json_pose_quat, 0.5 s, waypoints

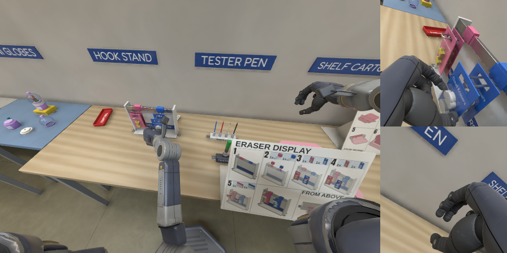R 453 -443 320, 32 -7 -94, 91 -23 33, 27, tips 16 26 124, 23 67 126, 7 67 125, -10 40 66, -21 39 59. L 569 119 131, 84 -17 -51, -20 -98 -1, 25, tips 15 -19 125, 14 -73 126, 7 -45 63, -10 -43 56, -22 -42 51. Base. Camera 113 -9 597, 70 -6 -71, -8 -100 0
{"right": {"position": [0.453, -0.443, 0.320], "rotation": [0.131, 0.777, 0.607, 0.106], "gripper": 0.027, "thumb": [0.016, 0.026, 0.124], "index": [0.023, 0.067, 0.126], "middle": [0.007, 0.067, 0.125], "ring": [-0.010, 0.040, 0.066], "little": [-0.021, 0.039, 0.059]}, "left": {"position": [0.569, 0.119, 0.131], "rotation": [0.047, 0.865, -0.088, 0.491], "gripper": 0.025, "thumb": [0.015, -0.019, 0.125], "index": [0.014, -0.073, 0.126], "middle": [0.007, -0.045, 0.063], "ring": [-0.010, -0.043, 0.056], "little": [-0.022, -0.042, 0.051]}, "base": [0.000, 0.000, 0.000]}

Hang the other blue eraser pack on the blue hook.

{"right": {"position": [0.453, -0.442, 0.320], "gripper": 0.026, "thumb": [0.016, 0.025, 0.124], "middle": [0.007, 0.068, 0.125], "ring": [-0.010, 0.040, 0.065], "little": [-0.022, 0.039, 0.059]}, "left": {"position": [0.592, 0.116, 0.131], "rotation": [0.049, 0.862, -0.095, 0.495], "gripper": 0.010, "thumb": [0.016, -0.031, 0.123], "index": [0.016, -0.062, 0.124], "little": [-0.022, -0.042, 0.050]}}
